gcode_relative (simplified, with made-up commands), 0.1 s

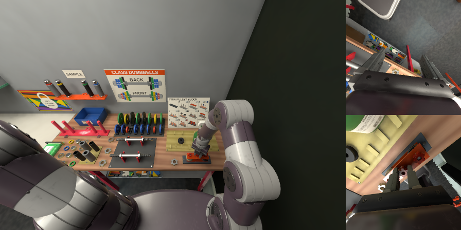R 379 -166 828, 0 0 -100, -57 -82 0, 24. L 166 402 903, 0 -1 -100, -42 91 0, 94. Base. Camera 24 0 1538, 71 0 -70, 0 -100 0

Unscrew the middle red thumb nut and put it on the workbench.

T1 G91 G1 X-0.1 Y-0.4 Z-0.6 A0.0 B0.0 C-5.6 S35.4
